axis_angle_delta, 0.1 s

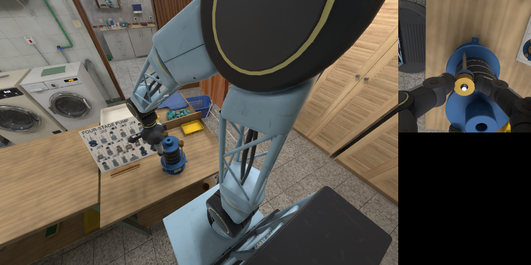R 460 134 1067, 0 0 -100, 100 1 0, 22, tips 0 -24 175, 30 102 174, 0 21 177, -30 98 175. Base. Camera 8 164 1631, 58 -35 -73, -51 -86 0

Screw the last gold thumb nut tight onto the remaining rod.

position: 0.0 -0.4 0.0; rotation: 0.01 0.00 -1.00 4.8; gripper: 1.8; thumb: 0.0 -0.1 0.0; index: 0.0 0.1 -0.1; middle: 0.0 0.0 0.0; ring: 0.0 0.3 -0.1
base: 0.0 0.0 0.0
